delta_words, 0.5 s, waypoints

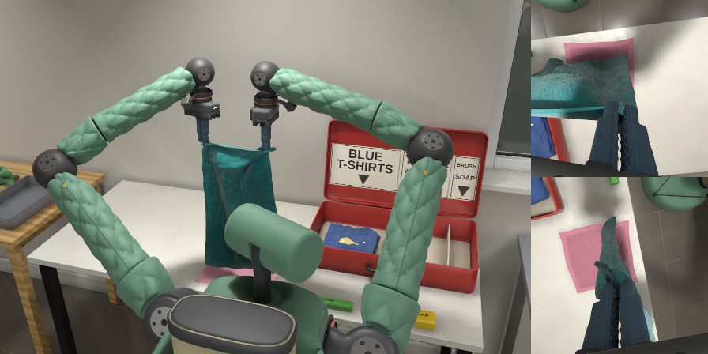R -15 620 1467, -2 100 -7, -31 -7 -95, 4. L -211 620 1534, -2 100 -7, -78 3 62, 5. Base. Camera 1146, -1 44 90, 100 3 0

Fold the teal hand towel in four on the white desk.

R left 1 near 4 tipnear 1 close 4 L left 1 near 4 tipaway 0 open 1 B500500500
